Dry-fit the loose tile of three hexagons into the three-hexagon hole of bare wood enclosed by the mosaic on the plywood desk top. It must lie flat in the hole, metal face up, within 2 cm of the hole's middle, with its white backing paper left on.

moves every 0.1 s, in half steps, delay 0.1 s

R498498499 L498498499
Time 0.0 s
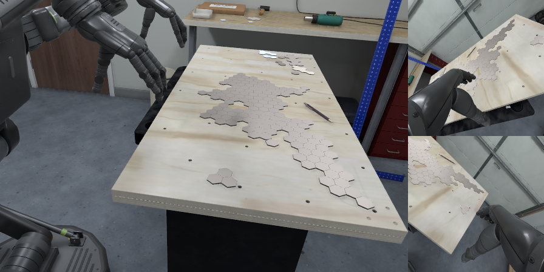C531 R467555384500600500600500500096t515488623i521606624m504606625r487607622l472604602e422530311 L472556475500600500400500500096t515512623i521394624m504394625r487393622l472396602e419540542

Lm500502500
Li498500500m500519499r500511501l500502501
Li496500500m500544485r500542494l502524507
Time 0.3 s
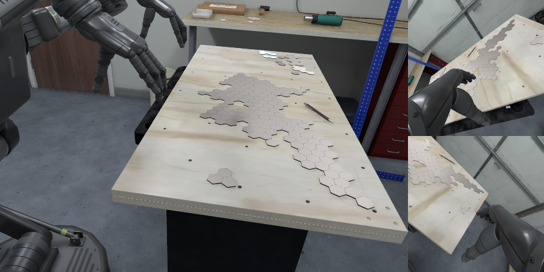C531 R467555384500600500600500500096t515488623i521606624m504606625r487607622l472604602e422530311 L472556474500600500400500500096t515512623i521394624m504395625r487393622l472396602e419540541

Li495500500m502556462r502564467l506554496
Lm502543456r503553448l507562468
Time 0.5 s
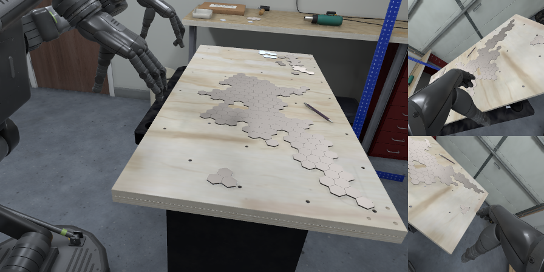C531 R467555384500600500600500500096t515488623i521606624m504606625r487607622l472604602e422530311 L472556474500600500400500500087t515512623i518395624m504426618r487420621l473409608e419540541

Li498500500m502519467r502525453l504539454
Ll502513464
